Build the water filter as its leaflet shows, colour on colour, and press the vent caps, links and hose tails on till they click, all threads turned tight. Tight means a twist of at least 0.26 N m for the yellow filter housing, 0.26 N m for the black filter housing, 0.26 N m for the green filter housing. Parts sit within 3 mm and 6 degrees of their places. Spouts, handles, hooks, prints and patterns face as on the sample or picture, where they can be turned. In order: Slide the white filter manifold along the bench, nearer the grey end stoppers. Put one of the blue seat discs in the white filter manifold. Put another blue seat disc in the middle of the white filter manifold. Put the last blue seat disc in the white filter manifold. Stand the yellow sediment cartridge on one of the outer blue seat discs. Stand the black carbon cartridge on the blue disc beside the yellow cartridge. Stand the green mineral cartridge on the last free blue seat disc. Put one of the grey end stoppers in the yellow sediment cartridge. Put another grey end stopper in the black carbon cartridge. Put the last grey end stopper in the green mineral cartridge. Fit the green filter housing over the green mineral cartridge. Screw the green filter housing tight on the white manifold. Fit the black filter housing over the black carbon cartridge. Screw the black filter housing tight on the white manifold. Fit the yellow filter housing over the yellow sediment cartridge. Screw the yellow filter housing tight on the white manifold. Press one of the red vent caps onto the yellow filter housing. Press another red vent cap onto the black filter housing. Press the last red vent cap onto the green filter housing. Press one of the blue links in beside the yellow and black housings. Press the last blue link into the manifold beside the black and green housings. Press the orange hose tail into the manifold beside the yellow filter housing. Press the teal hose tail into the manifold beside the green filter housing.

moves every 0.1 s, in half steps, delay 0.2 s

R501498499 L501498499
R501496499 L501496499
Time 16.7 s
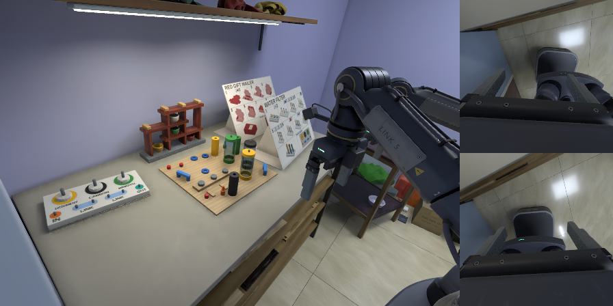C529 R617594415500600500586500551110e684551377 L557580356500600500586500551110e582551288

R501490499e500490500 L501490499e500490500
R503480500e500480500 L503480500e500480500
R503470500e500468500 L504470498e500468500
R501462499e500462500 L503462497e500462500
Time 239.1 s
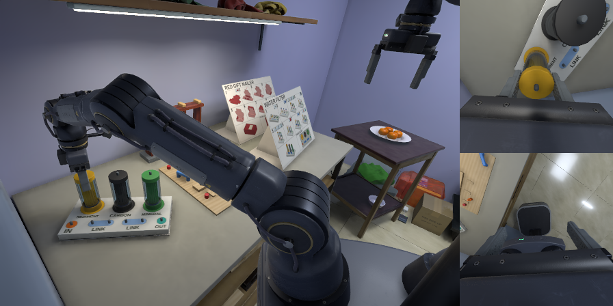C529 R608531411500600500599500488110e637489340 L397619395500600500549500413053e456537349

hold
hold
hold
L502502499500512500513
hold
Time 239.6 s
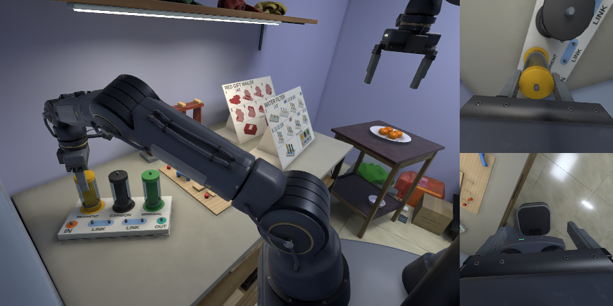C529 R608531411500600500599500488110e637489340 L397619395500600500539500408053e456537349

hold
hold
hold
hold
L503486498
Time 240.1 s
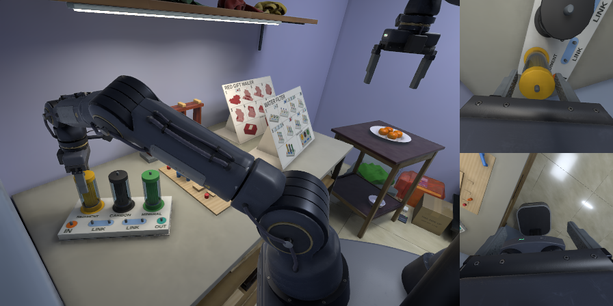C529 R608531411500600500599500488110e637489340 L397620395501600500535500406066e456538349

L503472498
L502452499
L502436499
L508434504500496500500
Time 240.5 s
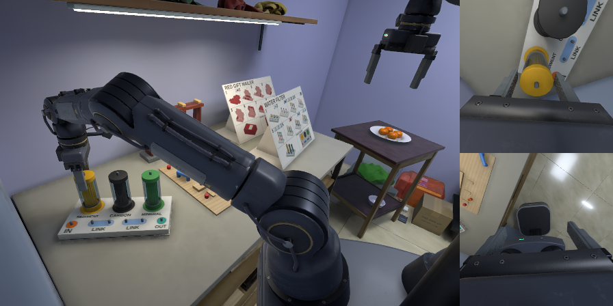C529 R608531411500600500599500488110e637489340 L397615395501600500534500406066e456535349

L516446513500492500500
L528464527501486497500
L538476542502478496500
L548490554503472493500e508500519
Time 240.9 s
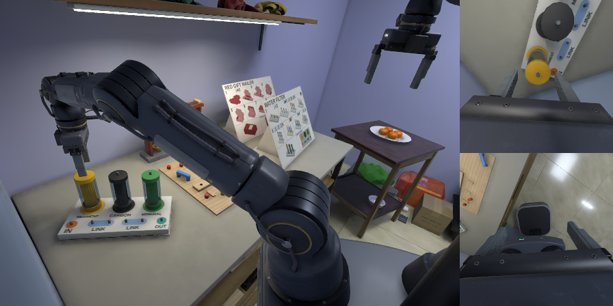C529 R608531411500600500599500488110e637489340 L399604397500600500538500407066e459531349

L558502565503466493500
L564512571504464492500
L565520572506464494500
L563524573507462496500
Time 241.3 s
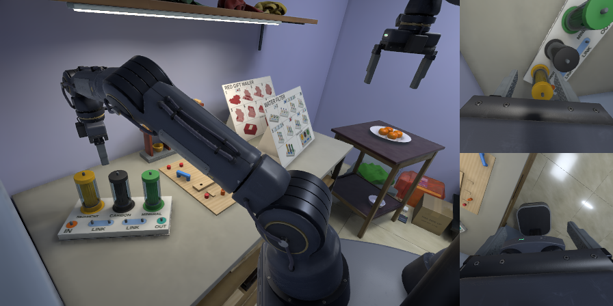C529 R608531411500600500599500488110e637488340 L409603410505600502556499417066e461530353

L564528575507462496500
L562530572506464494500
L563532573506464494500
L561534574507462496500
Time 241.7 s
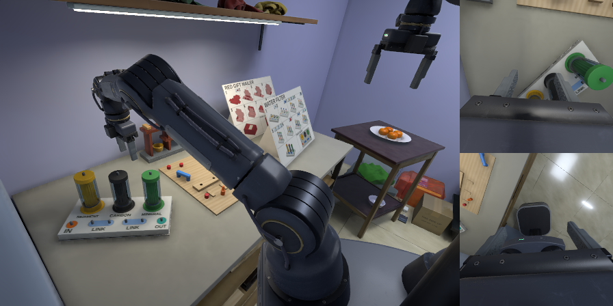C529 R608531411500600500599500488110e637488340 L422609426507599508576500435066e464530360

L561534574508462497500
L560534573508464497500
L561538574508464497500
L560540573509462499500
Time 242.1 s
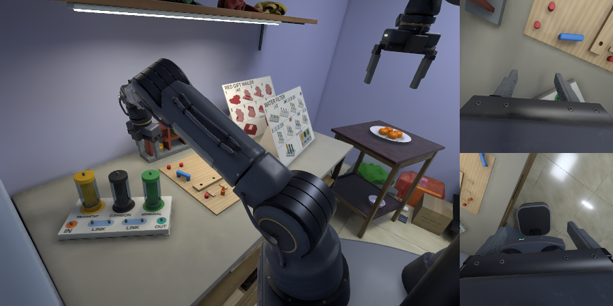C529 R608531411500600500599500488110e637488340 L434617442507599514591500458066e467533368

L559542571509464499500
L557542568509466499500
L551544562506468498500
L542542552506474498500
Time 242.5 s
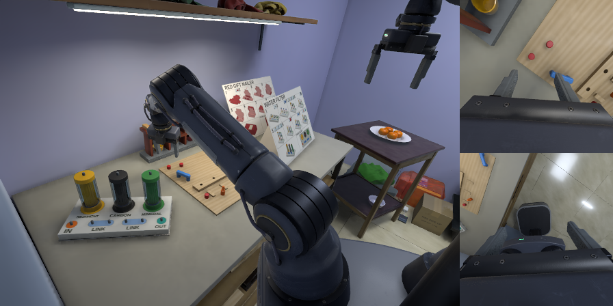C529 R608531411500600500599500488110e637488340 L447626457504598521599500483066e472536377

L534542540506480501500
L522534526504486502500
L514526514503492501500
L505516504
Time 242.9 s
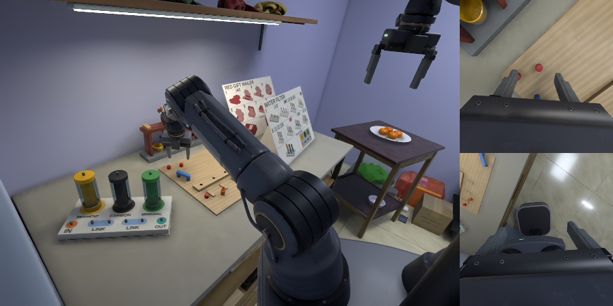C529 R608531411500600500599500488110e637488340 L455636468500597525600500502066e478544387

L502506499
hold
hold
hold
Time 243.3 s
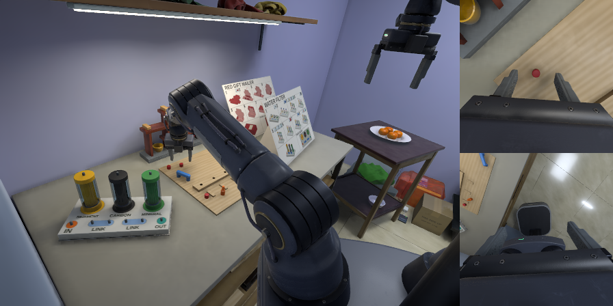C529 R608531411500600500599500488110e637488340 L456639469500597526600500503066e479546388

L502504499500500500473
L502514499
L502526499
L502528499
L501524497500498500500
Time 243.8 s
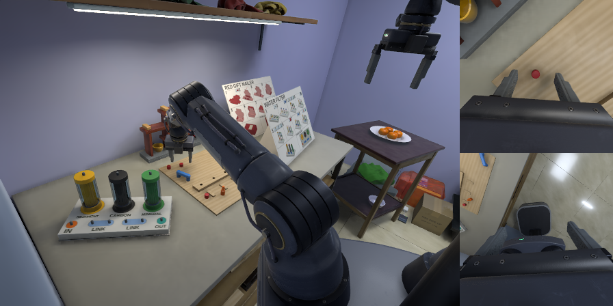C529 R608531411500600500599500488110e637488340 L456641469500597526600500503059e479547388

L501514497
hold
hold
hold
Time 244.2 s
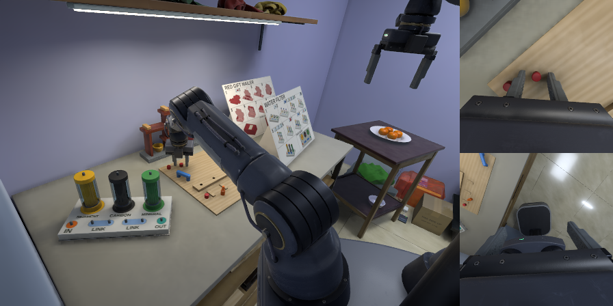C529 R608531411500600500599500488110e637488340 L456646469500597526600499504039e479551389

L502496499501500502469
hold
hold
hold
hold
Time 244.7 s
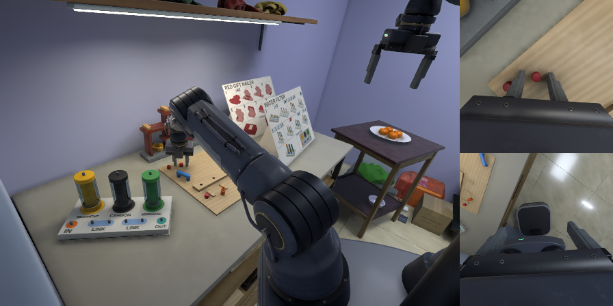C529 R608531411500600500599500488110e637488340 L456646470499597526600500504035e479550389

hold
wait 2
L501496497
L499486496
L495472489
